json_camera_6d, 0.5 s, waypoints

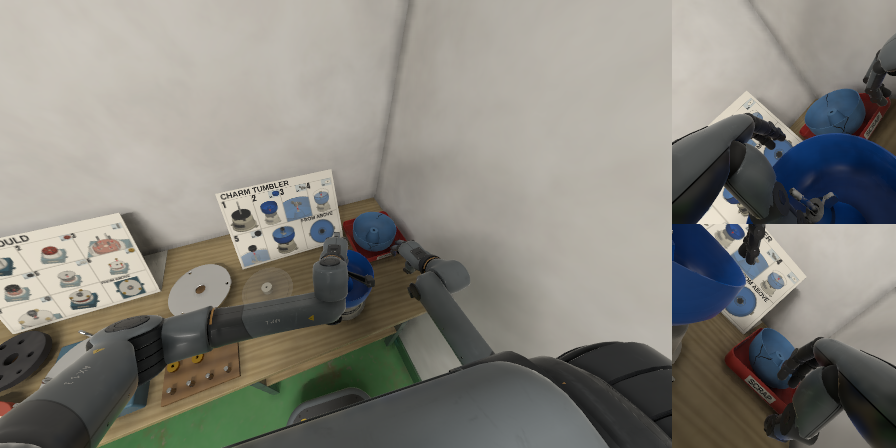R 221 124 761, 1 39 92, -40 -84 36, 46, tips 17 15 123, 26 78 124, 6 78 124, -13 40 67. L 12 107 691, 1 45 89, -4 89 -45, 96, tips 15 12 121, 29 -106 123, 6 -107 125, -13 -40 66. Base. Head -14 49. Camera 770, 0 -66 -75
{"right": {"position": [0.221, 0.124, 0.761], "rotation": [-0.918, 0.367, -0.152, -0.398, -0.843, 0.363], "gripper": 0.046, "thumb": [0.017, 0.015, 0.123], "index": [0.026, 0.078, 0.124], "middle": [0.006, 0.078, 0.124], "ring": [-0.013, 0.040, 0.067]}, "left": {"position": [0.012, 0.107, 0.691], "rotation": [0.999, 0.030, -0.030, -0.040, 0.894, -0.447], "gripper": 0.096, "thumb": [0.015, 0.012, 0.121], "index": [0.029, -0.106, 0.123], "middle": [0.006, -0.107, 0.125], "ring": [-0.013, -0.040, 0.066]}, "base": [0.000, 0.000, 0.000], "head": [-0.251, 0.848]}

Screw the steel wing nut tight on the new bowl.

{"right": {"position": [0.221, 0.124, 0.762], "rotation": [-0.917, 0.368, -0.152, -0.398, -0.842, 0.364], "gripper": 0.046, "thumb": [0.017, 0.015, 0.123], "index": [0.027, 0.078, 0.124], "middle": [0.006, 0.077, 0.124], "ring": [-0.013, 0.040, 0.066]}, "left": {"position": [0.016, 0.118, 0.677], "rotation": [0.999, 0.031, -0.029, -0.040, 0.892, -0.451], "gripper": 0.081, "thumb": [0.016, 0.007, 0.123], "index": [0.028, -0.089, 0.125], "middle": [0.006, -0.093, 0.125], "ring": [-0.013, -0.040, 0.067]}, "base": [0.000, 0.000, 0.000], "head": [-0.250, 0.848]}
